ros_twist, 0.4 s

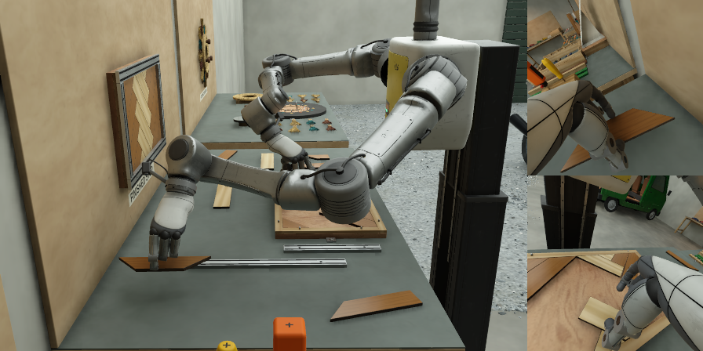R 395 -20 79, -19 -17 -97, -71 71 2, 33, tips 14 16 124, 16 85 125, 7 47 80, -11 43 71. L 715 486 76, 20 -1 -98, -1 -100 1, 26, tips 15 -21 122, 18 -78 124, 7 -49 68, -11 -46 60. Base. Camera 474 1411 579, 2 -95 -32, -100 -1 -2

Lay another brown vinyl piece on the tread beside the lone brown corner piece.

right_twist: {linear: {x: -0.006, y: -0.004, z: 0.002}, angular: {x: 0.00, y: 0.00, z: 0.00}}
right_gripper: {position: 0.034}
right_thumb: {thumb_x: 0.000, thumb_y: 0.000, thumb_z: 0.000}
right_index: {index_x: 0.000, index_y: 0.000, index_z: 0.000}
right_middle: {middle_x: 0.000, middle_y: 0.000, middle_z: 0.000}
right_ring: {ring_x: 0.000, ring_y: 0.000, ring_z: 0.000}
left_twist: {linear: {x: -0.007, y: -0.004, z: 0.007}, angular: {x: 0.00, y: -0.01, z: 0.00}}
left_gripper: {position: 0.011}
left_thumb: {thumb_x: 0.000, thumb_y: 0.000, thumb_z: 0.000}
left_index: {index_x: 0.000, index_y: 0.000, index_z: 0.000}
left_middle: {middle_x: 0.000, middle_y: 0.000, middle_z: 0.000}
left_ring: {ring_x: 0.000, ring_y: 0.000, ring_z: 0.000}
cmd_vel: {linear: {x: -0.151, y: -0.148}, angular: {z: 0.016}}
